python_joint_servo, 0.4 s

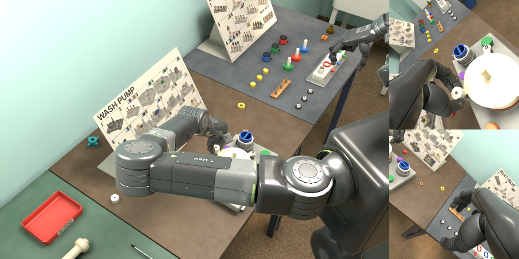R joints 59 64 -39 117 85 -79 6, 421 -250 1143, 0 0 -100, 76 65 0, 62, tips 15 9 124, 24 85 126, 6 85 125, -10 40 66, -22 39 60. L joints 89 59 -113 109 90 -32 -14, 424 193 948, 0 1 -100, -51 86 1, 17, tips 16 -27 124, 24 -60 126, 6 -59 125, -10 -41 62, -21 -40 56. Torso joints 390. Base. Camera -332 608 1927, 63 -28 -72, -41 -91 1
right.servo_j([1.030, 1.122, -0.673, 2.050, 1.477, -1.385, 0.105])
right.gripper.move(0.062)
right.move_thumb(0.015, 0.009, 0.124)
right.move_index(0.024, 0.085, 0.126)
right.move_middle(0.006, 0.085, 0.125)
right.move_ring(-0.010, 0.040, 0.066)
right.move_little(-0.022, 0.039, 0.060)
left.servo_j([1.557, 1.036, -1.973, 1.902, 1.574, -0.552, -0.245])
left.gripper.move(0.017)
left.move_thumb(0.016, -0.027, 0.124)
left.move_index(0.024, -0.060, 0.126)
left.move_middle(0.006, -0.059, 0.125)
left.move_ring(-0.010, -0.041, 0.062)
left.move_little(-0.021, -0.040, 0.056)
torso.move(0.390)
base.move(0.000, 0.000, 0.000)

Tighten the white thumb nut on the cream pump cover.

right.servo_j([1.039, 1.119, -0.671, 2.047, 1.480, -1.393, 0.107])
right.move_thumb(0.015, 0.008, 0.124)
right.move_ring(-0.010, 0.041, 0.065)
right.move_little(-0.021, 0.039, 0.059)
left.servo_j([1.470, 0.928, -1.820, 1.643, 2.114, -0.921, -1.223])
left.gripper.move(0.002)
left.move_thumb(0.016, -0.040, 0.121)
left.move_index(0.022, -0.050, 0.123)
left.move_middle(0.006, -0.052, 0.123)
left.move_ring(-0.010, -0.041, 0.059)
left.move_little(-0.021, -0.041, 0.053)
torso.move(0.387)
